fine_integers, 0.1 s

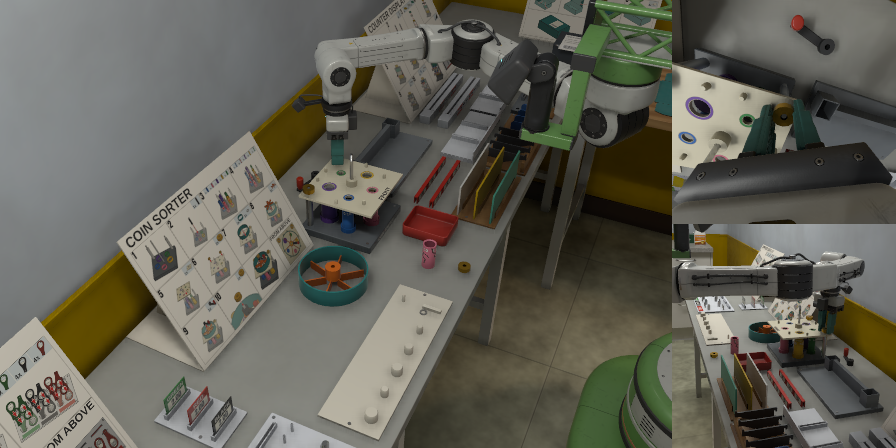R 904 103 126, 0 0 -100, 48 -88 0, 26. Base. Camera 228 1434 1098, 36 -70 -62, -89 -45 -1
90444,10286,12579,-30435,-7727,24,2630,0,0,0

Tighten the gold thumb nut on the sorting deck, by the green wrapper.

90462,10295,12545,-31397,-134,22,1810,-3,-17,1
